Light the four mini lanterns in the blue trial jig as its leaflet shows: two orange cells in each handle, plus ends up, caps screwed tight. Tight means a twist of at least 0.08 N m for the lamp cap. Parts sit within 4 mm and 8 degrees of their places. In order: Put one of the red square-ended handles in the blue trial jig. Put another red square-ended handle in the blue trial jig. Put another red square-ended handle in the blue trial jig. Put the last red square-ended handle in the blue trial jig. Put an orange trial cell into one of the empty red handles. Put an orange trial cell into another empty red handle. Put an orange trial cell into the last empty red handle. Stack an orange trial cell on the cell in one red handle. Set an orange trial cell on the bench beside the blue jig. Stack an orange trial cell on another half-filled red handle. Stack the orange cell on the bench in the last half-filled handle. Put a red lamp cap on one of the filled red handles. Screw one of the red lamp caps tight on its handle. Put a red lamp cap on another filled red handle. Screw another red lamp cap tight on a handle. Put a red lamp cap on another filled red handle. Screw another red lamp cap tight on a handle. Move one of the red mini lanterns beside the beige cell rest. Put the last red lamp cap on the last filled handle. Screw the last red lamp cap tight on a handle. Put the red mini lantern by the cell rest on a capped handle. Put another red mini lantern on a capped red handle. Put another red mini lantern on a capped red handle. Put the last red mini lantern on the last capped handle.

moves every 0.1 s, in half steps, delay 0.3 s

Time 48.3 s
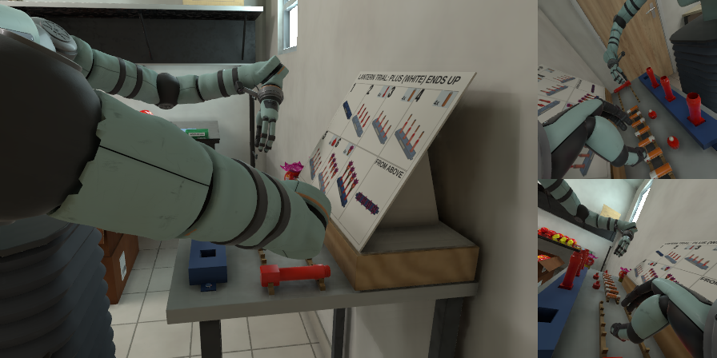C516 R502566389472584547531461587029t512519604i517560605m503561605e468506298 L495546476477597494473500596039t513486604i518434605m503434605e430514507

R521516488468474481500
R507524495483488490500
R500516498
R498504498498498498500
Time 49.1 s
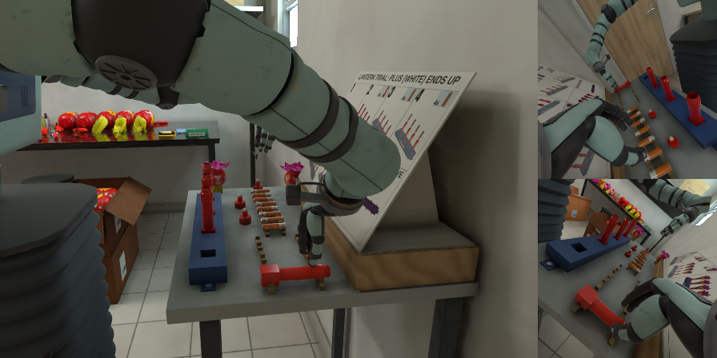C516 R516570382488599498485500599029t512519604i517560605m503561605e477493318 L495546476477597494473500596039t513486604i518434605m503434605e430514507

R492522501
R492526501
R494526499t500503500i501497500m500498500
R496518500t500505500i501492500m500492500
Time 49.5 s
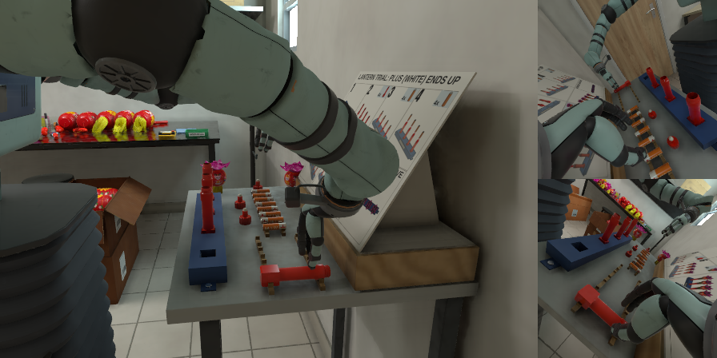C516 R515572382488599498485500599029t512519604i517560605m503561605e478494318 L495546476477597494473500596039t513486604i518434605m503434605e430514507

R496510500m500490500
Rt500504500i500495500m500495500
Rt500499500i500499500m500498500
Rt501504499i499498499m500501499
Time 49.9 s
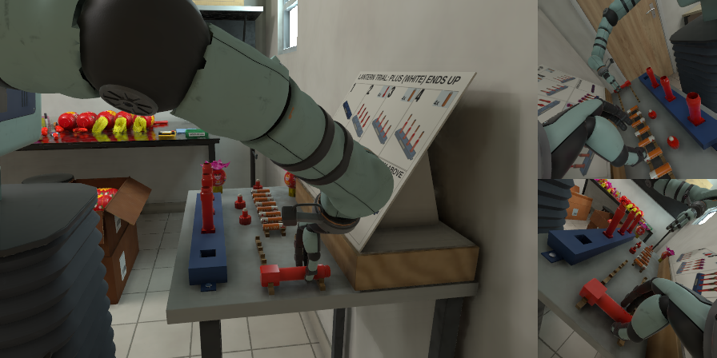C516 R514578382488599498485500599024t512521604i518557605m503558605e477498320 L495546476477597494473500596039t513486604i518434605m503434605e430514507

Rt501508498i499495498m500499499
hold
Rm500498500
hold
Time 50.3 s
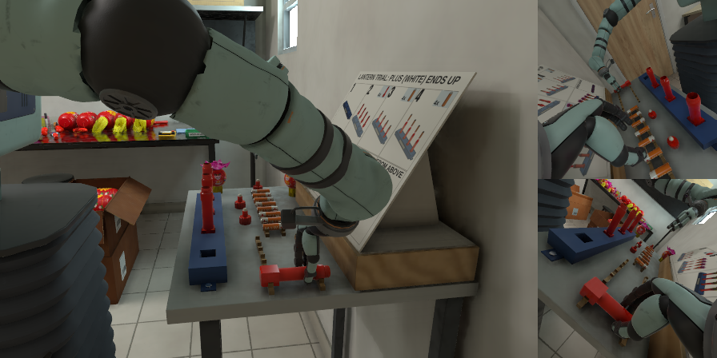C516 R514578382488599498485500599019t512522604i518553605m503554605e477498320 L495546476477597494473500596039t513486604i518434605m503434605e430514507

hold
Rt500507499i500495499m500498499
R496496500
hold
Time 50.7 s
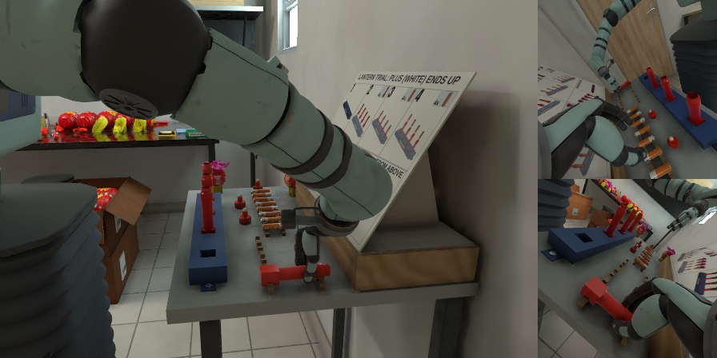C516 R514578382488599498485500599017t513524604i517553605m503553605e477498320 L495546476477597494473500596039t513486604i518434605m503434605e430514507

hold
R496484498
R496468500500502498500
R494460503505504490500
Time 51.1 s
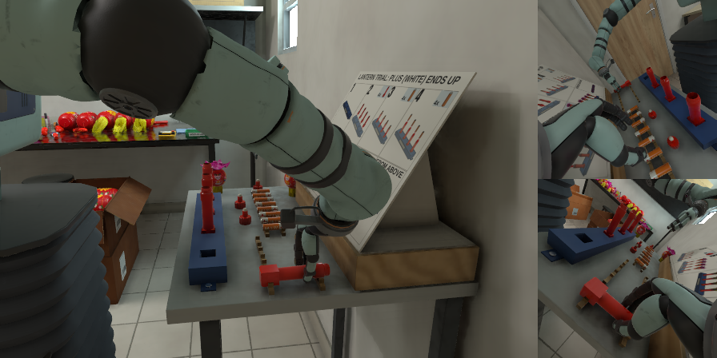C516 R514578382488599498485500599016t512524604i518553605m503553605e477498320 L495546476477597494473500596039t513486604i518434605m503434605e430514507

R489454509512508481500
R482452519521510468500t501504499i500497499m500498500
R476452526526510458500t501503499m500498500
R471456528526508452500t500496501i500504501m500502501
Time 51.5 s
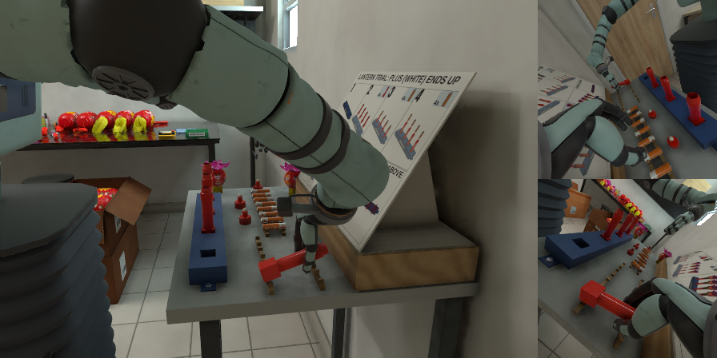C516 R514573383491600500487499599010t512528604i517550604m503552604e477493316 L495546476476597494473500596039t513486604i518434605m503434605e430514507

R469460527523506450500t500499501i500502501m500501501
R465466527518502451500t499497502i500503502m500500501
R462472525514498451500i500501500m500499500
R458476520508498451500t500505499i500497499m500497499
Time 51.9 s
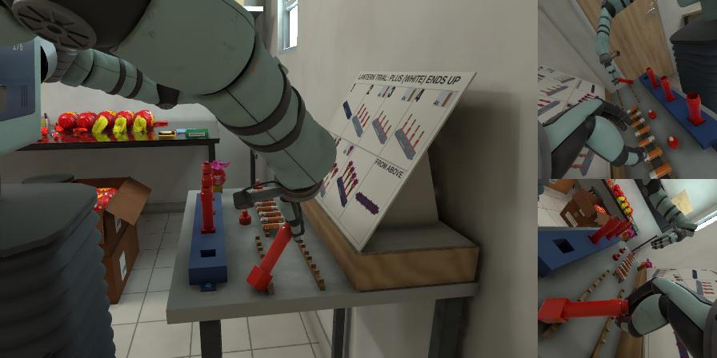C516 R510564389522596516492485599005t513531603i517548604m503550604e473486305 L495545476477597494473500596039t513486604i518434605m503434605e430514507

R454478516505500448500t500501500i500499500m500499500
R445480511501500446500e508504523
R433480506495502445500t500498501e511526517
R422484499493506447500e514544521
